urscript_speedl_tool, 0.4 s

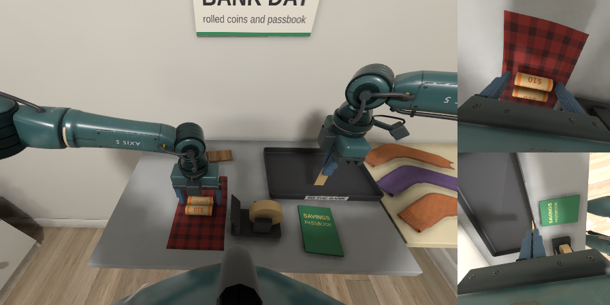R 239 352 312, 1 100 0, -4 0 -100, 1. L -79 465 302, 1 100 -1, 100 -1 -3, 92. Base. Camera 1269, 0 69 73, 100 0 0

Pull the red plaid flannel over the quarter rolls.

speedl(in_tool([0.000, 0.000, 0.000, 0.00, 0.00, 0.00]), a=5) # right
rq_move(255) # right
speedl(in_tool([-0.067, -0.002, -0.070, 0.00, -0.01, -0.99]), a=5) # left
rq_move(161) # left
set_base([0.000, 0.000, 0.000])
